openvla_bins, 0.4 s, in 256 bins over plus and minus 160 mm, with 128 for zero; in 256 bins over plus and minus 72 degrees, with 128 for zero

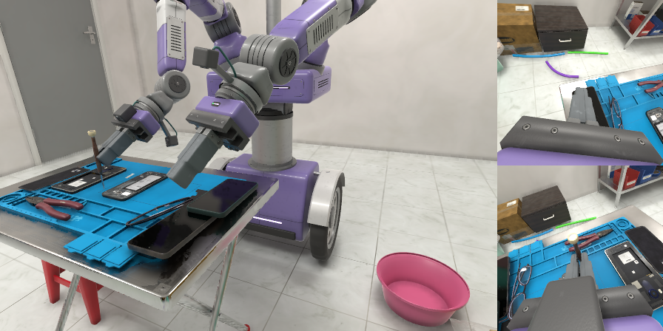R -299 -18 611, -53 75 -41, -76 -20 62, 7. L -93 14 403, -56 80 -23, -65 -24 72, 0. Camera 272, -4 -94 -35

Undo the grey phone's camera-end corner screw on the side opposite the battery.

131 132 125 130 172 145 0 128 128 128 128 128 128 0
